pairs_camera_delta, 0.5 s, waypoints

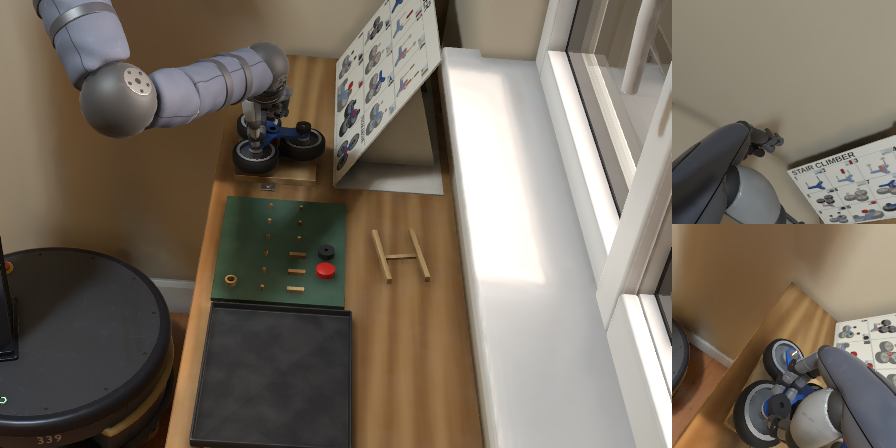R -136 -150 1728, -8 78 62, 1 -62 78, 19, tips 15 29 124, 24 62 125, 6 64 125, -10 40 58, -21 40 52. L 62 -645 1607, -8 78 63, -97 9 -24, 96, tips 15 12 123, 21 -106 124, 4 -106 125, -13 -107 122, -28 -104 102. Camera 1815, 8 -78 -63

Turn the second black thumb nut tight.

R: position x=+0 y=+0 z=+2 rotation rx=-4.4 ry=+46.0 rz=+37.0 grip=-15 thumb thumb_x=+2 thumb_y=+12 thumb_z=-3 index index_x=-1 index_y=-6 index_z=-2 middle middle_x=-1 middle_y=-7 middle_z=-2 ring ring_x=-1 ring_y=+2 ring_z=-2 little little_x=+0 little_y=+0 little_z=-1 | L: position x=+0 y=+0 z=+0
